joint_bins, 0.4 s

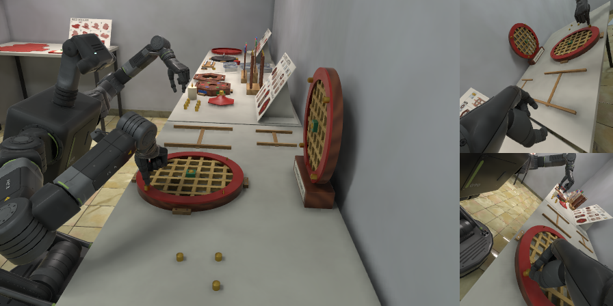R joints 105 64 -59 120 122 -79 -31, 423 -174 65, 0 5 -100, -1 100 5, 0, tips 15 39 125, 17 51 125, 6 44 71, -10 41 63, -21 40 57. L joints 122 101 -62 99 123 -89 -31, 402 473 154, 13 -11 -99, -75 64 -17, 27, tips 15 -18 124, 15 -76 125, 6 -44 74, -10 -40 66, -22 -39 60. Torso joints 72. Base. Camera 669 -1014 547, -2 91 -42, 100 4 4

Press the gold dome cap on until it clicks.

123 130 127 130 125 132 126 0 128 128 128 128 128 128 128 128 129 128 128 129 128 128 129 128 128 128 128 128 128 128 71 128 128 128 128 128 128 128 128 128 128 128 128 128 128 128 128 128 128 128
